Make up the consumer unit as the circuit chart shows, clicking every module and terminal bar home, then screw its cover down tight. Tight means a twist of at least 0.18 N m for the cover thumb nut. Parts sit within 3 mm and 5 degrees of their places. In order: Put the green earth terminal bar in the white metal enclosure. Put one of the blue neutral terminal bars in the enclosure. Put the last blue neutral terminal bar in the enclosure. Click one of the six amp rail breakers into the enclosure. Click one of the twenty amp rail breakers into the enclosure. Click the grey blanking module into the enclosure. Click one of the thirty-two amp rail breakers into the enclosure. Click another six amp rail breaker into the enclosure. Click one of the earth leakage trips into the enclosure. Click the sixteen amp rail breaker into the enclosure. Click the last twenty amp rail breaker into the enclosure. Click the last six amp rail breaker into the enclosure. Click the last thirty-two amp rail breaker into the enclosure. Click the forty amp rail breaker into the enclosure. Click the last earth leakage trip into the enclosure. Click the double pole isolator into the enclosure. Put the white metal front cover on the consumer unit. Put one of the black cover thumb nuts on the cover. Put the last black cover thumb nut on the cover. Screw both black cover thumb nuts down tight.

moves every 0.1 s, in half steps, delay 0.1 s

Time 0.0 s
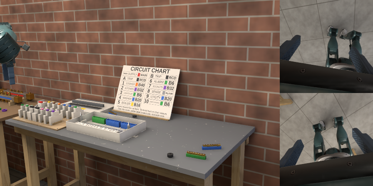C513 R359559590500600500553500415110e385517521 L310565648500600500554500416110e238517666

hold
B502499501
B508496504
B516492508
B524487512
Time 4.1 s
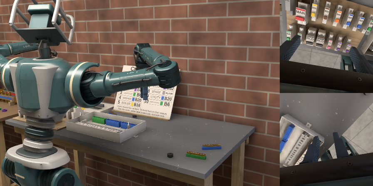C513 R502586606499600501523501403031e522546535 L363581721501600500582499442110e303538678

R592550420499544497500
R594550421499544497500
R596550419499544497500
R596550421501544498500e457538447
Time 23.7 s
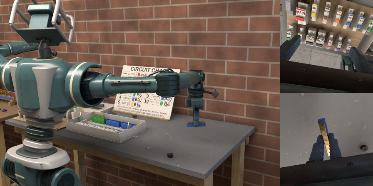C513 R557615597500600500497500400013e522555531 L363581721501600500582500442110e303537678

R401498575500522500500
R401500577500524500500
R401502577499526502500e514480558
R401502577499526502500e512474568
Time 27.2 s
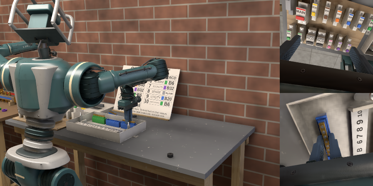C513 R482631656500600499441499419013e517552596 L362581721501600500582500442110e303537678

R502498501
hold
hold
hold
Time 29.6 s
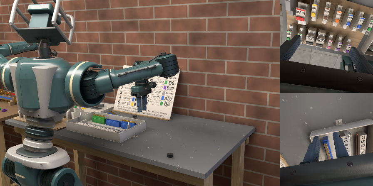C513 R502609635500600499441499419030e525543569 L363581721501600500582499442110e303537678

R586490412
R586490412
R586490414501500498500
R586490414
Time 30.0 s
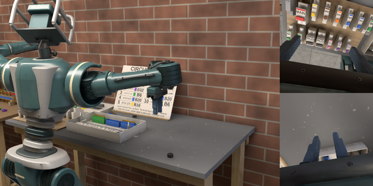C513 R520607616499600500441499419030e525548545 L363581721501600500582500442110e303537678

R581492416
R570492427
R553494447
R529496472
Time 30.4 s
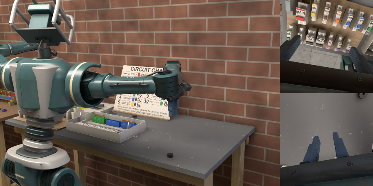C513 R535606599500600500441500419030e520554528 L363581721501600500582500442110e303537677

R510498491
hold
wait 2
L498500499500498500500
L493502502500494500500
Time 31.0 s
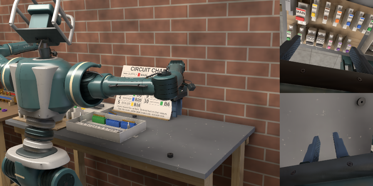C513 R538605597500600500441500419030e519555525 L363581721501600500582500442110e303537678

L487506502501490498500
L480510502499486496500e484518490
R500500500 L477516500499480496500e479522486
L475520500498476495500e477530486
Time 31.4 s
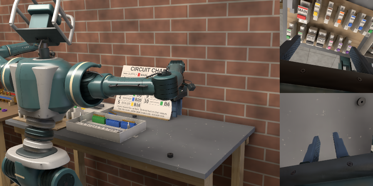C513 R538605597500600500441500419030e519555525 L360582722502600500585498448110e301540676

L477526500496474492500e481538489
L481530500496472492500e481548489
L491536497494472492500e486552493
L502540494493474491500e494556500
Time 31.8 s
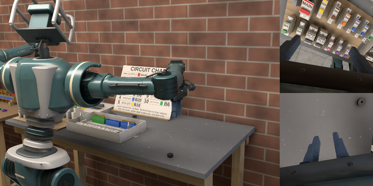C513 R538605597500600500441500419030e519555525 L355587722507600499593493465110e296548674

Re502502501 L515542495493476491500e499560504
L525540494493478491500e504562508
Re498494499 L541538493493482491500e514562515
L549534492492484493500e522556521
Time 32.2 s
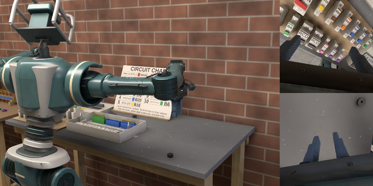C513 R538605597500600499441500419030e519556525 L358596721515599496597484483110e296561674

L558526493494488494500e529548525
L562520492496490494500e533542527
L564514493e537534528
L560510492499496497500e539524528
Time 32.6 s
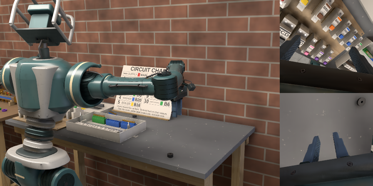C513 R538605597500600500441500419030e519555525 L368601719520598493598480492110e302572680

L556504492e534518525
L549502494501498498500e531514521
L540498495e526508518
R500500500 L527498495e519502513
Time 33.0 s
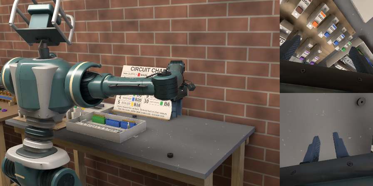C513 R538605597500600500441500419030e519555525 L382603717522597492597478495110e310576685

L516498497502500501500
L507500498
hold
hold
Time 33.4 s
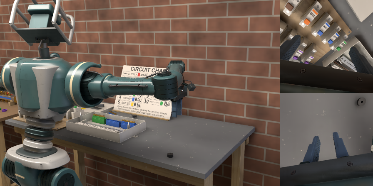C513 R538605597500600500441500419030e519555525 L386602717521598494598478495110e312577687

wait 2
L504502501498498499500
L513506505496496499500
L530510506492492497500e523510512
L548516508487488495500e540512520
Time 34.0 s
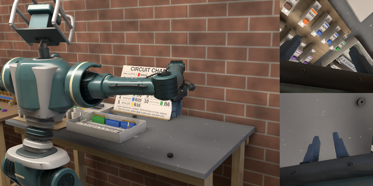C513 R538605597500600500441500419030e519555525 L387603717522597493597478497110e314578688

L568522511484484497500e558514529
L587526512481482500500e577512535
L602524511482480504500e591508536
L612522506483478507500e604498537
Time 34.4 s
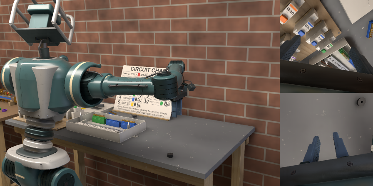C513 R538605597500600500441500419030e519555525 L401607719525596484597477510110e325580693

L621518500487478512500e612490531
L620510498492478516500e618474527
L618502497500478519500e620460519
L608494500507476522500e616452509
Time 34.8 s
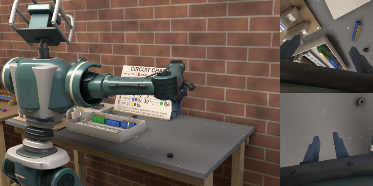C513 R538605597500600500441500419030e519555525 L426611719519595477595487527110e349578700

L597486502512476521500e612446501
L581480505516478521500e596444492
L567474509519478517500e581444486
L552474510519482513500e563452484
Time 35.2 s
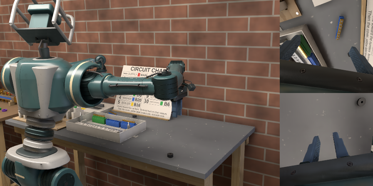C513 R538605597500600500441500419030e519555525 L446608720507599486590500543110e373567700

L537476509518486509500e549462488
L525482507513490505500e529476489
L513490505508494503500e517486493
L504496501
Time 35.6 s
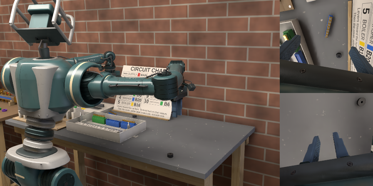C513 R538605597500600500441500419030e519555525 L455603721500600499585500553110e384558697

hold
hold
L500532500500500500460
L498564499500500500460
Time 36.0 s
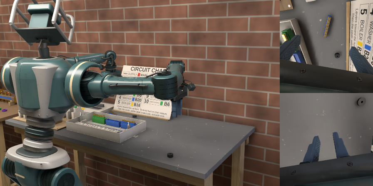C513 R538605597500600500441500419030e519555525 L455603721500600500584500554110e385558697

L498588499498500499460
L498592499498500499460
L498580499500500500460
L500556500503500499460
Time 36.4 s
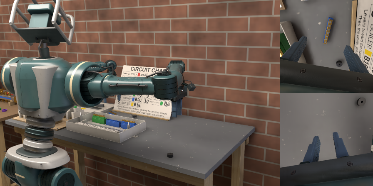C513 R538605597500600500441500419030e519555525 L455619721500600499584501554080e384566697

L500530500501500498460
L500510500500500500500
hold
L500500500
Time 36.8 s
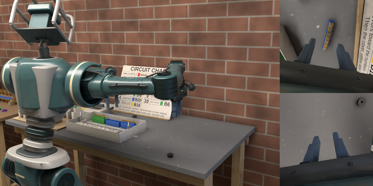C513 R538605597500600500441500419030e519555525 L455627721501600500584500554048e384569697

hold
L499504502
L500518506
L499532508
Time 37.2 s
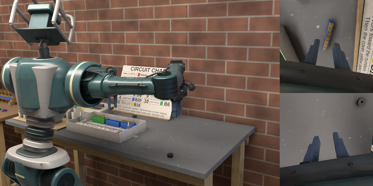C513 R538605597500600500441500419030e519555525 L455627722500600500584500554031e384569697

L500538506
L499536502
L501530498
L501520498500498500476
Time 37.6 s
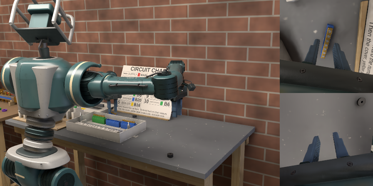C513 R538605597500600500441500419030e519555525 L455634723500600500584500554031e385573695

L500510500
hold
hold
hold
